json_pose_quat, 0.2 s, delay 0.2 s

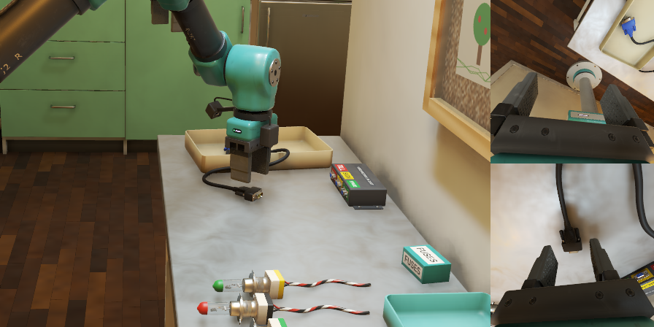R 664 -101 53, 1 0 -100, 89 46 1, 50. L 684 310 258, 0 0 -100, 0 -100 0, 94. Camera -58 -1324 545, 48 82 -32, 87 -49 5
{"right": {"position": [0.664, -0.101, 0.053], "rotation": [0.002, 0.521, 0.854, 0.003], "gripper": 0.050}, "left": {"position": [0.684, 0.310, 0.258], "rotation": [0.000, -1.000, 0.000, 0.000], "gripper": 0.094}}

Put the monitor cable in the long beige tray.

{"right": {"position": [0.663, -0.101, 0.018], "rotation": [0.000, 0.521, 0.853, 0.000]}, "left": {"position": [0.684, 0.311, 0.258]}}
